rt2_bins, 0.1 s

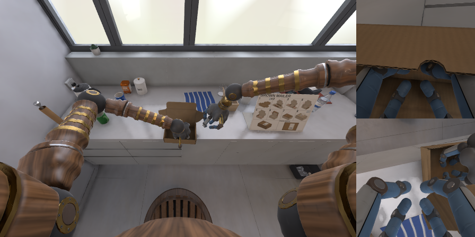R 574 -204 183, 4 23 -97, 81 57 17, 30, tips 0 -25 179, 25 0 179, 0 24 179, -25 0 179. L 604 -38 34, 43 -15 -89, -57 72 -39, 33, tips 0 27 179, 26 0 179, 0 -26 179, -26 0 178. Base. Head 0 52. Camera 113 -2 827, 62 0 -79, 0 -100 0

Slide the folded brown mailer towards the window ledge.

0 129 122 134 126 129 123 209 128 127 128 129 128 128 128 129 128 127 128 128 134 131 127 134 124 130 205 128 128 128 128 128 128 128 128 128 128 128 128 128 128 128 128 128
